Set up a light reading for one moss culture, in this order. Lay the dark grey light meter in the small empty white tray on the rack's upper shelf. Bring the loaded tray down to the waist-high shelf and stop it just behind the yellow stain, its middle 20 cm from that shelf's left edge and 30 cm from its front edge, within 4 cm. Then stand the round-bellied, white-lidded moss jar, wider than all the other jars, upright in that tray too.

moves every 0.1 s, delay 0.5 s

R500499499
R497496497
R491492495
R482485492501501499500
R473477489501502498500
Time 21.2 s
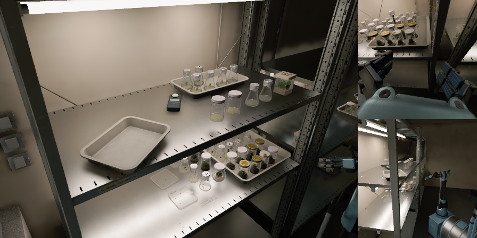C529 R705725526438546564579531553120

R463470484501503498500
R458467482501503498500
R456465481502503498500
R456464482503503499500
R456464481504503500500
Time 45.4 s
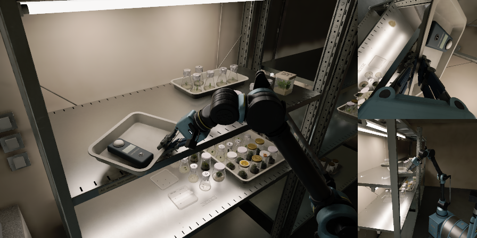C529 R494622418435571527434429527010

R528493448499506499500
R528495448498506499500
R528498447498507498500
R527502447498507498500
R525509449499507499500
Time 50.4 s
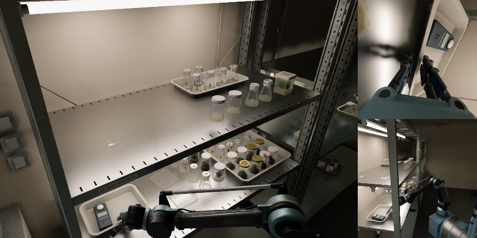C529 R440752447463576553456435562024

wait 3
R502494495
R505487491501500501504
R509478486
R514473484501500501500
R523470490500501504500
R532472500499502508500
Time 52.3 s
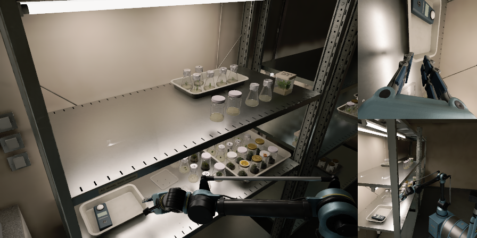C529 R475731457447568551483432572037

R549490531492508510500
R549490530492509510507
R548490529492509509500
R549490529492508509506
R549491529492509508500
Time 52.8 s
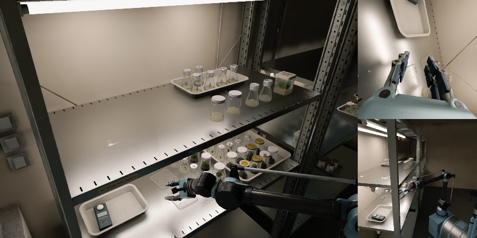C529 R500726474440564548504442581058

R549492529492509508507
R549495529492509508500
R550498530491509509507
R550500529491509509500
R550502529491509508505
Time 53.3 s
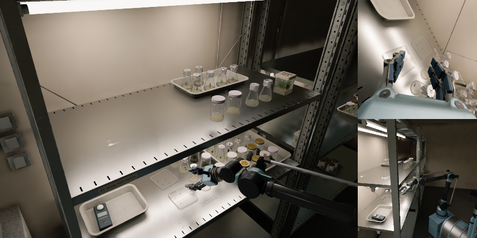C529 R526722490436561547525458587071

R550504529491509508500
R549506529491509508500
R546506527491508508500
R540505523492507507500
R530503517494505505500
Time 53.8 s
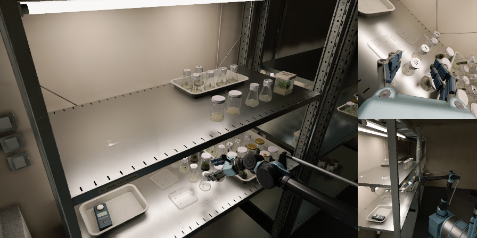C529 R552721506434558547544479587092

R519502510497503502500
R508501505
R502500501500501500500
hold
hold
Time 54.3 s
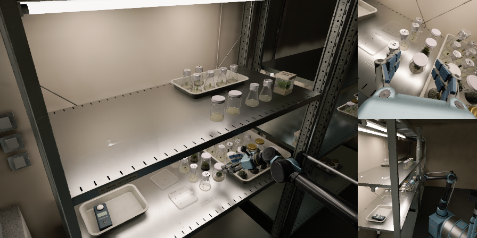C529 R574724519431556547556499583092

hold
hold
hold
R499498499
hold
hold
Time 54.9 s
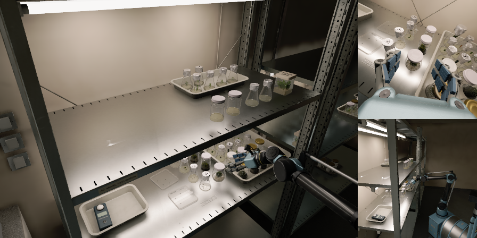C529 R576724521432555548557500582092

R499499498
hold
R498499497500501500500
R495500495499503499500
R490503493499507499497
R486507492499511499500
R486514495500512499500
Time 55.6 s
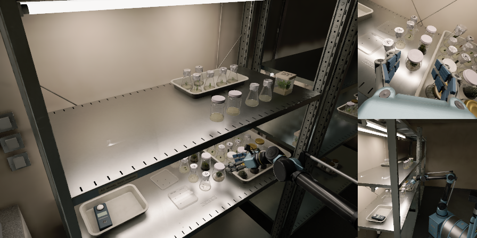C529 R576724521432556548557500582092

R487522504500510499500
R487525512500507500500
R486522516500504500500
R484518516
R483516517
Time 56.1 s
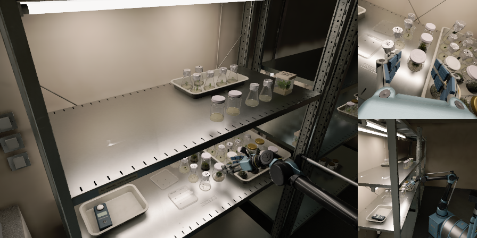C529 R571727518440557556568500573089

R484514515
R488512512
R492507507
hold
R499499500
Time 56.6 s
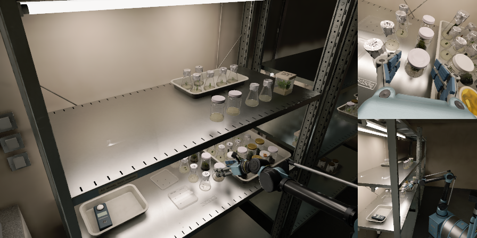C529 R564739526444557560573500568089

hold
R500499499500500500469
hold
hold
hold
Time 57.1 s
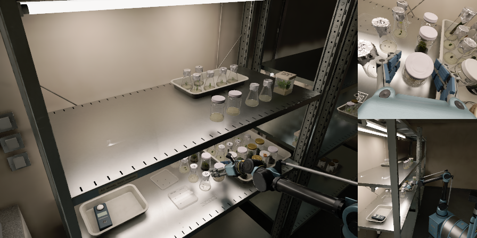C529 R560743530444557560573500569089

hold
hold
hold
hold
R500493498
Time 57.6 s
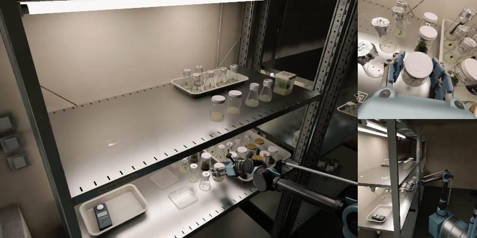C529 R560743530444557560573500569071

R501487497
R503479494
R506473492
R511473487
R515478483
R513484484
R508489488
R504495494
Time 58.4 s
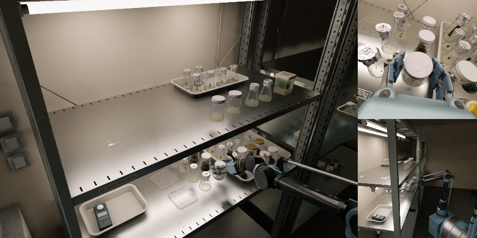C529 R562735529444558560573500569071

R501498497
hold
hold
R498498492
R495497484500499500500
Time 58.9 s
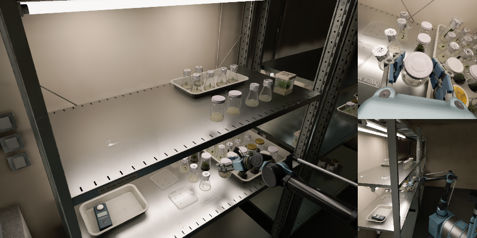C529 R567729523444557560573500569071

R490495472500497500500
R485494463500495500500
R481493453500494500500
R475493449500493500500
R466493451500491500500
R458494457499491500500
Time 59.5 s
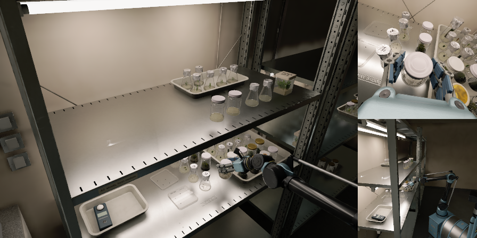C529 R566728519443557559572500569071

R451494467499491500500
R445494475500491500500
R442495482500491501500
R441495485500492501500
R440495488499492500500
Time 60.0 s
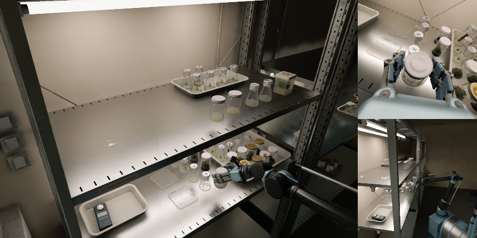C529 R554726496437557552563499577071

R440496490499493500500
R440496490500493501500
R440496490500493501500
R440496490500493500500
R440497491500494500500
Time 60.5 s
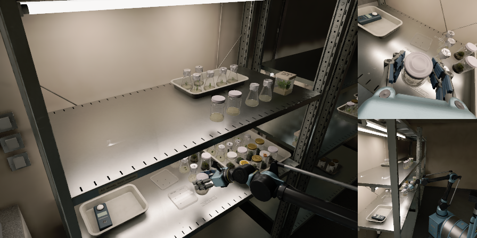C529 R526723485430557543552499585071

R440497491500494500500
R441497491500494501500
R447498491500495501500
R455499492500496500500
R467499494500496500500
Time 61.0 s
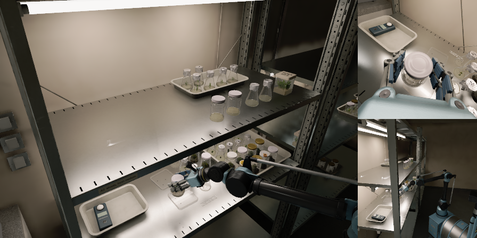C529 R495721480426558534541500591071

R478499497
R489499498
hold
hold
hold
